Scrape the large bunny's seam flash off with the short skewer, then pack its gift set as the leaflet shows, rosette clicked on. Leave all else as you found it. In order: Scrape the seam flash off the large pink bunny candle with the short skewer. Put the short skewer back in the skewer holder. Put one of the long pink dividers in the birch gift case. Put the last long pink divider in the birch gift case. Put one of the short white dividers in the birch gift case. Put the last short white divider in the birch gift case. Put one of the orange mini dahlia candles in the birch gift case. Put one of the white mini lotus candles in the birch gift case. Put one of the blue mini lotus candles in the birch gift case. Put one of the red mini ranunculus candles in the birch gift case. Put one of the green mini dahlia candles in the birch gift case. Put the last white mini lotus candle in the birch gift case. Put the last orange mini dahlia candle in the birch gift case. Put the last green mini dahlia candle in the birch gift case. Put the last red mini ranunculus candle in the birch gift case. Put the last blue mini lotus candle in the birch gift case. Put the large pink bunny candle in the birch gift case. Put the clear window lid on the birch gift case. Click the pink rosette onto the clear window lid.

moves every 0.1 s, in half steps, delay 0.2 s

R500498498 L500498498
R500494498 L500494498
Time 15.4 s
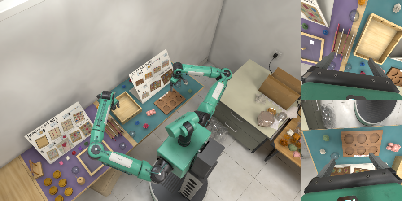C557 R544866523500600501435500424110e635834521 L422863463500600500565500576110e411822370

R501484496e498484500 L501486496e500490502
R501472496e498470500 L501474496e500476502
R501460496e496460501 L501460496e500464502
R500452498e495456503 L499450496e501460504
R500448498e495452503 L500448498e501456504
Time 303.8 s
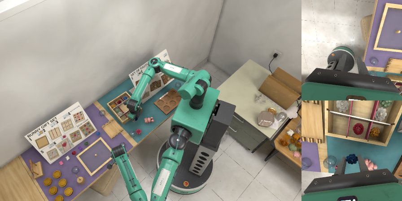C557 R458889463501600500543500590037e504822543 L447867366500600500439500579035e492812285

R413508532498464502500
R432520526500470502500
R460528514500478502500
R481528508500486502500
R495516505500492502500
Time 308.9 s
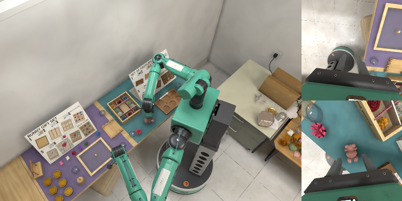C557 R487896466501600500480500598066e513825554 L447867366500600500439500579035e492812285

R504542501e499518496
R504546501
R502540500
R502530502
R502516502
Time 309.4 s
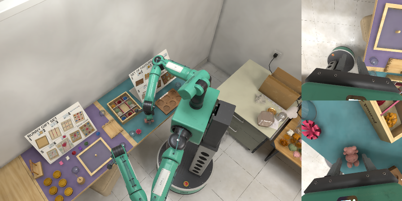C557 R488907465500600500481500598066e513830553 L447867366500600500439500579035e492813285

hold
hold
R502498500500500500460
R502498500500500500460
R502498502500500500460
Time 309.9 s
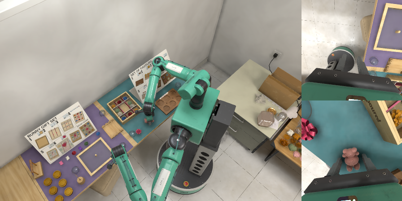C557 R488908465500600500481500598056e513831552 L447867366500600500439500579035e492812285

R502498502500500500490
R502498502500500500490
R502498500500500500490
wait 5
R502490502
R502478502
R502464502
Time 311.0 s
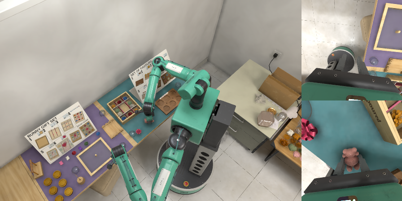C557 R488908465500600500481500598041e513831552 L447867366500600500439500579035e492812285

R502454502500498500500
R500448502500484500500
R498448502500466500500
R493446506500454500500
R486446511500448500500
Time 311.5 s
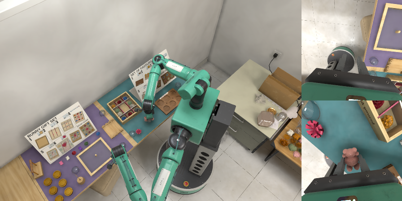C557 R488897466500600500473500596041e513824554 L447867366500600500439500579035e492812285

R477452517498444500500
R468462521498444500500e503462505
R459474527500444500500
R449484531500444500500
R442492537500444500500
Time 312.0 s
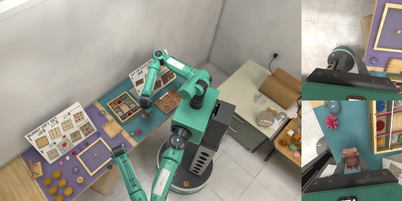C557 R480885470500600500427500568041e514814556 L447867366500600500439500579035e492813285

R439496539498446502500
R437498540498446502500
R437498540500444502500
R436498538500444502500
R436498538500444500500
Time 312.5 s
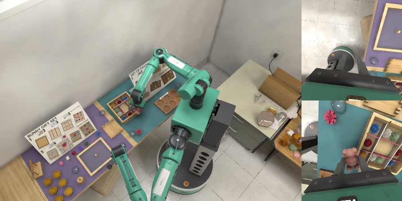C557 R465884479500600500404500529041e514813556 L447867366500600500439500579035e492813285

R437498540500444500500
R437498540500444502500e489498488
R440502537498444502500e489500488
R444506534498444502500
R453518530500446502500
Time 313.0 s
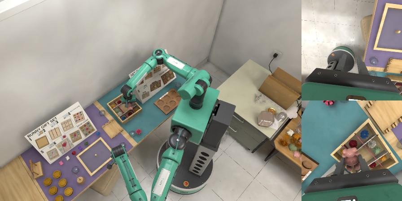C557 R445885490500600500404500472041e512813554 L447867366500600500439500579035e492813285

R466528523500452502500
R480530514500464502500
R491524506500476502500
R498512502500488500500
hold
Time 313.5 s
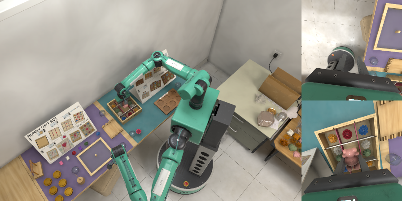C557 R437891495500600500420500440041e510817551 L447867366500600500439500579035e492813285

hold
hold
hold
R502510502
R502522502500500502500
R502530502
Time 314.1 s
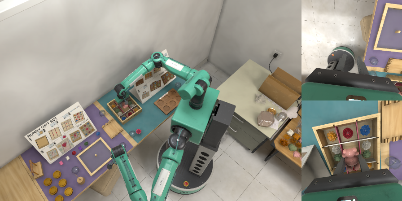C557 R436894496500600500422500437041e510818551 L447867366500600500439500579035e492813285

R502528502
R502526502
R502524500
R502526500
R502526500
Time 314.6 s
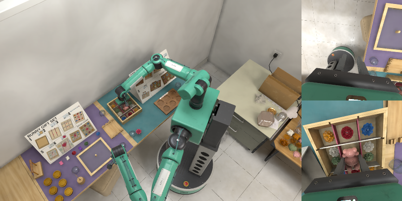C557 R436901496499600500422500437041e509822550 L447867366500600500439500579035e492813285

R502522502
R502518502
R504512499
R504504499
hold
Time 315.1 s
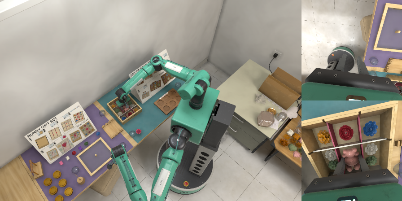C557 R436907496499600500422500437041e509825549 L447867366500600500439500579035e492813285

R502498502
R502498502500500500510
R502498502500500500504
hold
hold
hold
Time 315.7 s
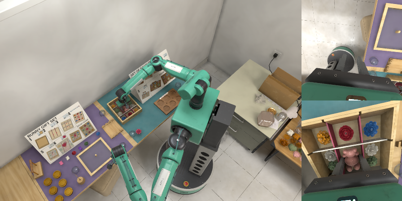C557 R436907496499600500422500437045e509825549 L447867366500600500439500579035e492813285

hold
R502486502 L488498509500496500500
R502470502 L471498516500492500500
R502450502 L450498525500488500500
R502434500 L433498532500484500500
R504416501500504500500 L414498540500480502500
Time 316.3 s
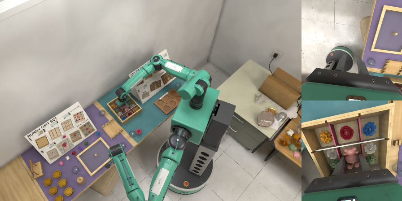C557 R436899496499600500422500437045e510822550 L438867370501600500434500575035e486812288

R509406504500508500500 L400498547500476502500
R526396515500512500500 L391498553500472502500
R545392528500512500500e534438538 L387498554498472502500e413488575
R570408543500514498500e554444554 L387502554498472502500e419488580
R593432554500516498500 L391510553500470502500e423496583
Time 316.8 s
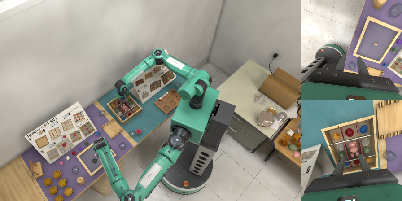C557 R442873500499600501417499444045e514809556 L410867383501600500418501558035e464810303

R607464564500514498500 L405538546500470502500e436510577
R612482569500512498500 L424562536498470502500e450516565
R615496570500512498500 L449574521498474502500e465522550
R614500568500512498500 L470570512501480504500e478522533
R616500568500512498500 L487554505501488504500
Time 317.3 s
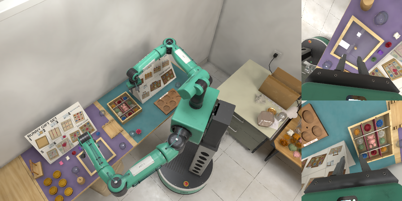C557 R470866517499600500411499455045e539802575 L389881392501600500406501535035e449812321

R616500568500512498500 L493534504500492502500
R615500570500512500500 L496516503
R615502570500512500500 L500504502
R614502568500512498500e639508518
R614502566500512498500
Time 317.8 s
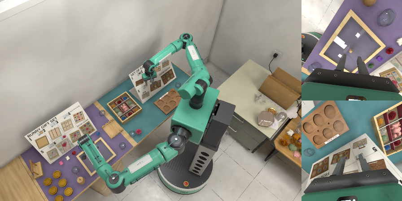C557 R500866535499600500406499465045e574805587 L387888393500600500405500530035e447815324

R612500567500512498500
R612500569500512498500
R610500567500512498500
R607500564500510498500
R593500554502510498500
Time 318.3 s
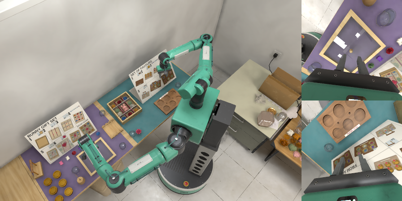C557 R526866552499600500403499475045e614809585 L387887393500600500405500530035e447815324

R575500546502508500500
R554500532500506500500
R537500521
R519500510
hold
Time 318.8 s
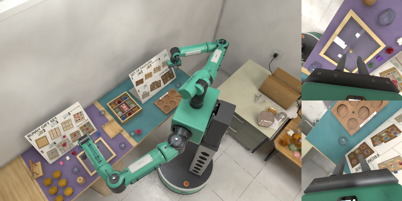C557 R544867563499600499402499481045e637812576 L387887393500600500405500530035e447815324

hold
R502498498
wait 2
L502498498
R500498498 L502498498
hold
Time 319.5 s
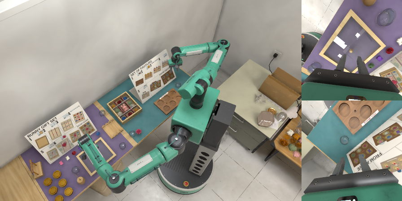C557 R544867563500600500402500481045e637813576 L387887393500600500405500530035e447815324

hold
hold
L504510499
L504524499
L504538499
L504548497
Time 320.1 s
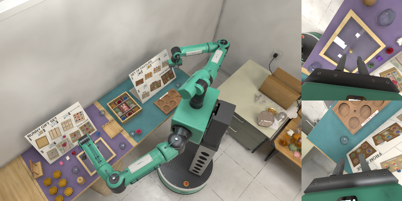C557 R544867563500600500402500481045e637813576 L387889393500600500405500530035e447816324

L504552497
L504548497
L504536499
L502524500
L502512500
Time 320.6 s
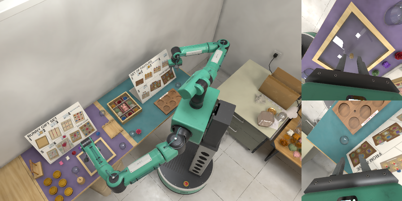C557 R544867563500600500402500481045e637813576 L388902393500600500405500530035e447821325

hold
hold
L502498498500500500465
hold
hold
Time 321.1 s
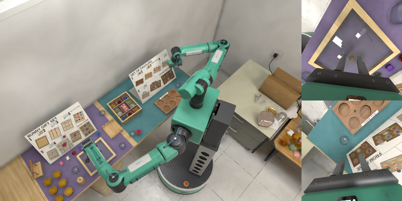C557 R544867563500600500402500481045e637813576 L388904393500600500405500530018e447821326

hold
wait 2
L502478500
L502460500500502502500
L502450500500516502500
L502452500500534500500e501480496
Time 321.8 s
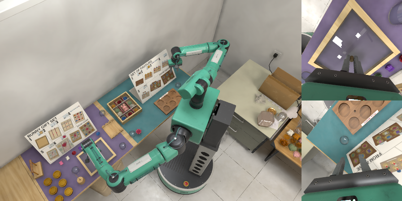C557 R544867563500600500402500481045e637813576 L388901393500600500405500530013e447820325

L502452502500540498500e498478500
L503456504500542500500
L505460505500542500500
L506462509500542500500
L506466511500540500500
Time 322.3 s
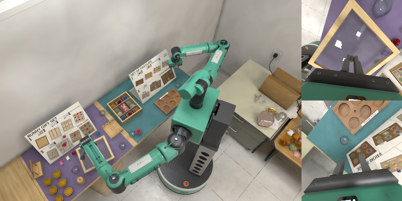C557 R544867563500600500402500481045e637813576 L388889394500600500421500562013e448816323

L507468513502540500500
L509470514502542498500
L510472516500542500500
L510476520500540500500e492488512
L513476522500540500500e491486514
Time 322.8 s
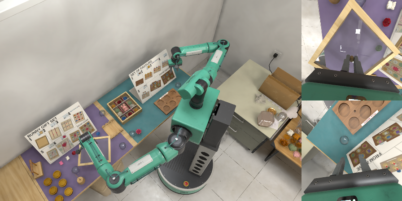C557 R544866563500600500402500481045e637813576 L390882397500600500447500585013e447814324

L513480524500542500500
L515482525500542500500
L516486527500540500500
L516488529500540500500
L517490533500542500500
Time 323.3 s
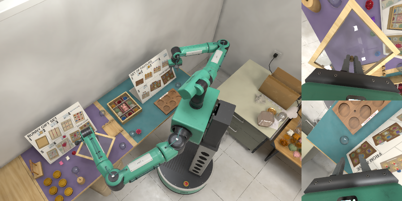C557 R544867563500600500402500481045e637813576 L393877404500600500487500599013e445812327

L517492533500538500500
L512496520500524500500
hold
L502496498
L502496498
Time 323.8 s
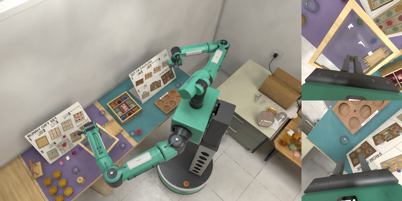C557 R544867563500600500402500481045e637813576 L396876411500600500514501599013e444812330

L502496502502502500500
L509498514500518500500
L516498529500534500500e488496521
L520498539500540500500e488494529
L521496541500540500500e486496530
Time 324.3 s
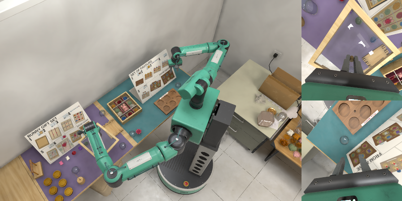C557 R544866563500600500402500481045e637813576 L397876413500600500522500597013e443812332

L522496538500542500500e488500529
L522496538500542500500e488502529
L520498539502542500500e488502529
L521498541502542500500e488500531
L520498539500540500500
